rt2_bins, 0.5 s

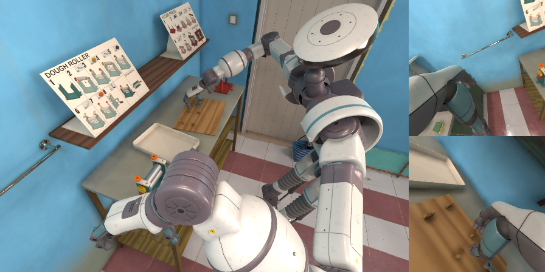R 607 -564 887, 0 -16 -99, 100 2 0, 38, tips 21 29 153, 34 87 154, 9 88 154. L 656 565 1295, 0 0 -100, -100 0 0, 119, tips 21 14 152, 30 -130 154, 6 -130 154. Base. Camera 516 785 1796, 1 -75 -67, -100 -1 0

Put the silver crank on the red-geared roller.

0 114 53 120 115 126 70 172 128 128 128 128 128 128 128 128 128 128 128 128 128 128 128 0 128 128 128 128 128 128 128 128 128 128 128 128
